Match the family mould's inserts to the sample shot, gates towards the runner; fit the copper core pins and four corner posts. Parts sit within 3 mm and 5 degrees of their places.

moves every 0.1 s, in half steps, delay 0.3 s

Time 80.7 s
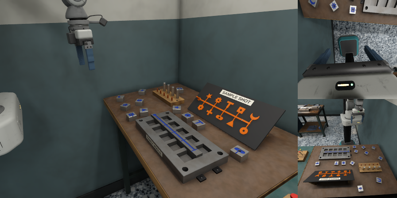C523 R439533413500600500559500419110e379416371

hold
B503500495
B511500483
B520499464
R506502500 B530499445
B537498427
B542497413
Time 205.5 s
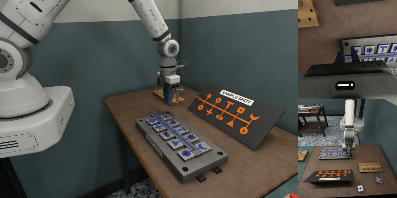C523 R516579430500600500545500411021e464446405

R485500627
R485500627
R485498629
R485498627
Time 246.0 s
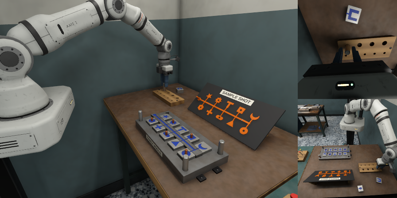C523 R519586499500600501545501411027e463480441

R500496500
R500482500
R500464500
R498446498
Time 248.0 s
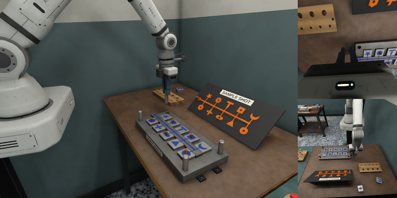C523 R516574433500600501545501411015e462444405

R501518488
R500512498
R500504500
hold
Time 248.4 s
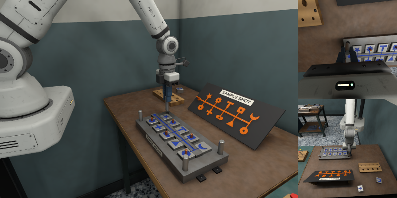C523 R516577424500600500545500411015e463444401

hold
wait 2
R500502500
R500508502
R500514502
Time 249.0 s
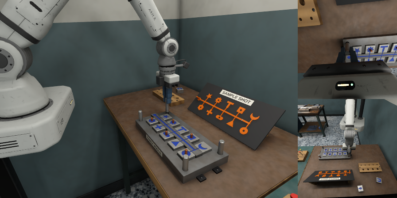C523 R516578423500600500545500411015e464445401

R500518500
R500522500
R500526500
R500522500
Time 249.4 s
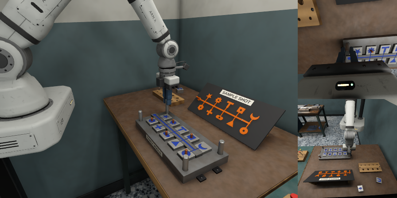C523 R516580424500600500545500411015e465446402

R500514500
R500506500
hold
hold
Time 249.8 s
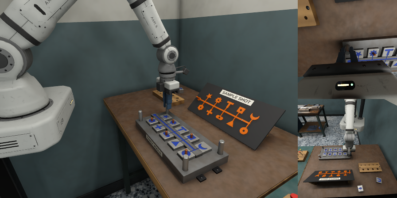C523 R516585424500600500545500411015e468449403

R500500500
hold
hold
hold
R500500500500500500514
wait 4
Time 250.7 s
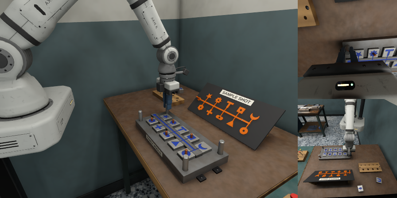C523 R516585424500600500545500411015e468449403

hold
R500494498
R500478496
R501456482500500500540
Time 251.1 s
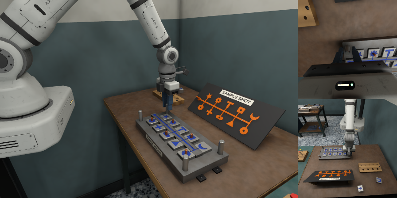C523 R516585424500600500545500411029e468449403

R504432456500500500540
R508418425500500500540
R511412399500502500540
R512422385500502500540
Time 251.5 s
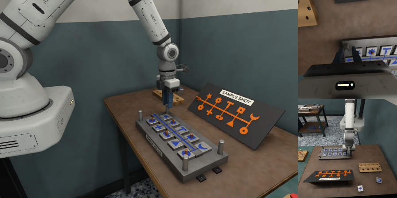C523 R517579421500600500545500411033e464444399

R512448381500500500540
R512472391498500500540
R512490415498500500536
R507498444
